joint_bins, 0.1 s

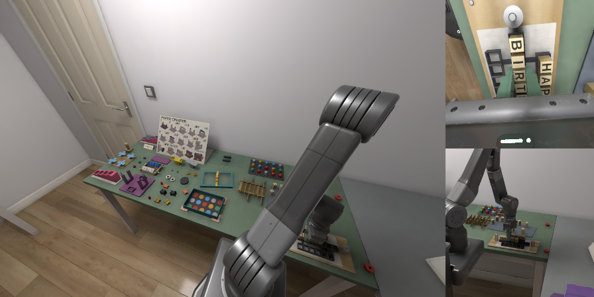R joints 31 44 117 0 19 59, 314 -227 40, 0 0 -100, 100 1 0, 17. Torso joints 475. Base. Camera -87 28 751, 75 27 -60, 34 -94 0

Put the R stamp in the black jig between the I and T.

128 128 128 128 128 128 62 128 128 128 128
